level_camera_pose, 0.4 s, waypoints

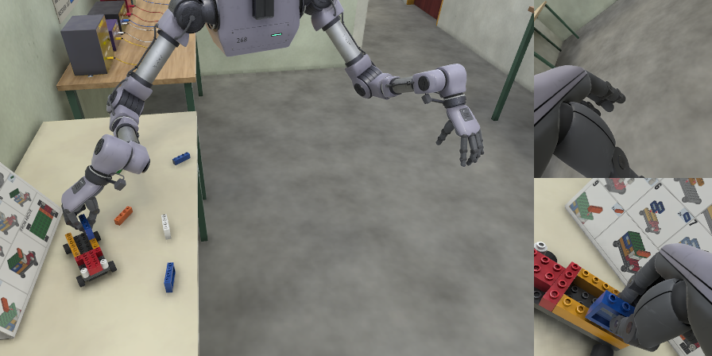R -482 768 758, -6 100 -5, -84 -8 -54, 0, tips 15 40 123, 21 51 125, 5 51 124, -12 43 56, -28 40 50. L 566 712 1021, 0 100 0, -39 0 92, 96, tips 15 12 123, 26 -105 124, 5 -106 125, -16 -106 122, -40 -102 103. Base. Camera 846, 0 62 78, 100 0 0
R379692440494600495416492446000t500500500i500500500m500500500r500500500l500500500 L642678505500600500461500592096t500500500i500500500m500500500r500500500l500500500 B500500500

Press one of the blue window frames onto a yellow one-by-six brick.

R379693440494600495416492446001t504526488i499483492m500490495l500499500 L641678505
